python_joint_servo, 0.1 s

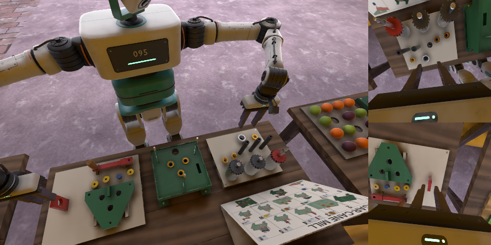R joints 86 80 -94 101 -92 82 -153, 407 -453 119, 0 0 -100, -10 -100 0, 30. L joints 95 78 -96 113 91 -88 25, 390 380 164, 0 0 -100, -19 -98 0, 51. Torso joints 386. Base. Camera 688 -46 760, -54 22 -81, 35 94 2
right.servo_j([1.504, 1.399, -1.649, 1.766, -1.608, 1.427, -2.672])
right.gripper.move(0.030)
left.servo_j([1.659, 1.353, -1.683, 1.978, 1.584, -1.540, 0.436])
left.gripper.move(0.051)
torso.move(0.386)
base.move(0.000, 0.000, 0.000)

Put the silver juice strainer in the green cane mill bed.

right.servo_j([1.502, 1.397, -1.650, 1.765, -1.609, 1.426, -2.671])
left.servo_j([1.579, 1.381, -1.747, 1.947, 1.507, -1.414, 0.435])
